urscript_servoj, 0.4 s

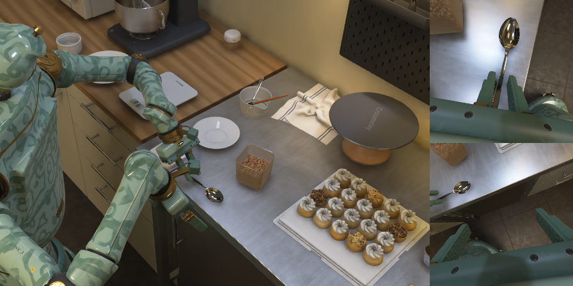R joints 89 41 -63 114 -139 105 0, 526 -124 164, 40 29 -87, 58 -81 0, 110. L joints 69 42 -67 120 -157 96 -2, 507 121 32, 44 -24 -86, -67 -73 -13, 21. Torso joints 293. Camera 639 -1011 1195, -5 74 -68, 100 8 2
servoj([1.5527, 0.7212, -1.1068, 1.9890, -2.4207, 1.8254, -0.0031]) # right
rq_move(1) # right
servoj([1.2073, 0.7376, -1.1616, 2.0978, -2.7434, 1.6697, -0.0399]) # left
rq_move(207) # left
set_torso([0.293])

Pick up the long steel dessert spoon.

rq_move(0) # right
servoj([1.1586, 0.7515, -1.1554, 2.1138, -2.7793, 1.6178, -0.0058]) # left
